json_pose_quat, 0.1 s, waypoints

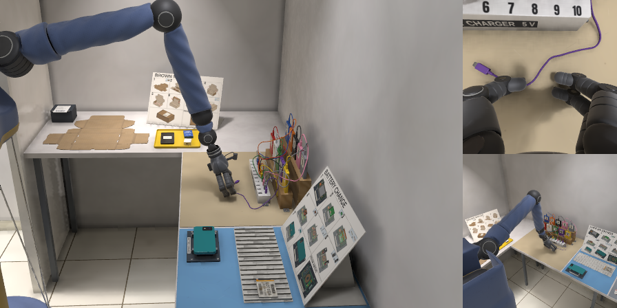R 264 -1026 9, -6 -41 -91, -99 -5 9, 45, tips 0 -35 158, 15 33 160, -15 33 160. Base. Camera -1538 -1182 1012, 91 8 -42, 10 -99 3
{"arm": {"position": [0.264, -1.026, 0.009], "rotation": [0.178, 0.715, -0.665, 0.121], "gripper": 0.045, "thumb": [0.000, -0.035, 0.158], "index": [0.015, 0.033, 0.160], "middle": [-0.015, 0.033, 0.160]}, "base": [0.000, 0.000, 0.000]}

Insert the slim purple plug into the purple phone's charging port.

{"arm": {"position": [0.265, -1.025, 0.006], "rotation": [0.176, 0.714, -0.666, 0.123], "gripper": 0.047, "thumb": [0.000, -0.035, 0.159], "index": [0.015, 0.034, 0.160], "middle": [-0.015, 0.034, 0.162]}, "base": [0.000, 0.000, -0.001]}
